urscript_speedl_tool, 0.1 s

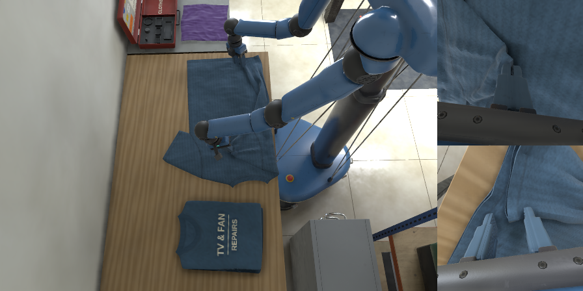R 60 1476 1085, 18 97 -18, 69 -25 -68, 39. L 1 1463 606, 45 89 1, -89 45 -1, 2. Base. Camera 1499, -3 92 39, 100 3 0

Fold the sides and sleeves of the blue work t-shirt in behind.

speedl(in_tool([0.004, 0.009, 0.004, 0.00, 0.00, 0.00]), a=5) # right
rq_move(160) # right
speedl(in_tool([0.000, 0.000, 0.000, 0.00, 0.00, 0.00]), a=5) # left
rq_move(255) # left
set_base([0.000, 0.000, 0.00])
